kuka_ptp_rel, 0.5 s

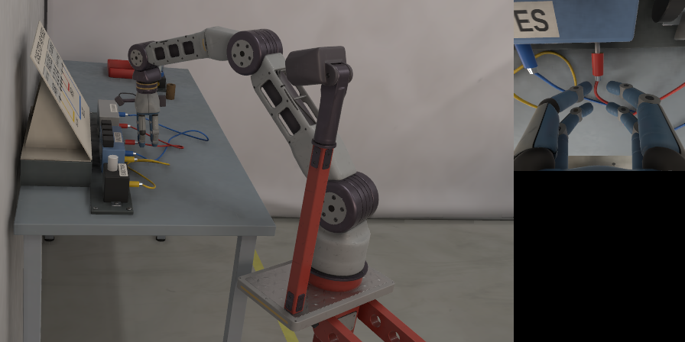R joints -13 43 69 -4 72 40, 967 140 900, -4 -8 -100, 90 -43 -1, 20, tips 19 -18 147, 18 18 146, -18 18 147, -18 -18 146. Torso joints 283. Base. Camera -600 1148 1596, 68 -63 -38, -63 -76 13

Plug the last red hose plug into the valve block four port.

PTP_REL {A1 -0.08, A2 0.10, A3 -0.21, A4 0.01, A5 0.12, A6 0.07}
GRIP(6.3)
SET_thumb({thumb_x 0.0, thumb_y 8.9, thumb_z -0.2})
SET_index({index_x 0.0, index_y -6.5, index_z -0.3})
SET_middle({middle_x 0.0, middle_y -7.9, middle_z 0.1})
SET_ring({ring_x 0.0, ring_y 8.0, ring_z 0.1})
